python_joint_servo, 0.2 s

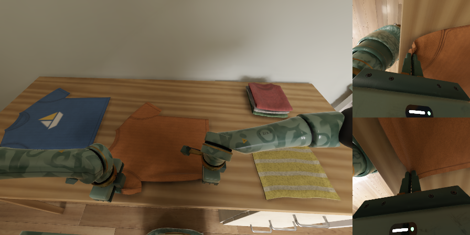R joints 80 28 -111 117 -141 86 -15, 331 -94 834, -1 0 -100, 100 -7 -1, 4. L joints 58 57 -93 136 80 -97 19, 267 211 838, -2 0 -100, 100 -6 -2, 4. Torso joints 351. Base. Head 3 50. Camera 138 4 1383, 64 3 -77, 5 -100 0
right.servo_j([1.405, 0.493, -1.938, 2.042, -2.455, 1.495, -0.270])
right.gripper.move(0.004)
left.servo_j([1.017, 0.995, -1.632, 2.366, 1.402, -1.698, 0.326])
left.gripper.move(0.004)
torso.move(0.351)
base.move(0.000, 0.000, 0.000)
head.move(0.054, 0.871)

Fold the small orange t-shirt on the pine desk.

right.servo_j([1.410, 0.491, -1.923, 2.010, -2.398, 1.493, -0.315])
left.servo_j([1.079, 0.988, -1.608, 2.349, 1.527, -1.725, 0.306])
head.move(0.054, 0.873)
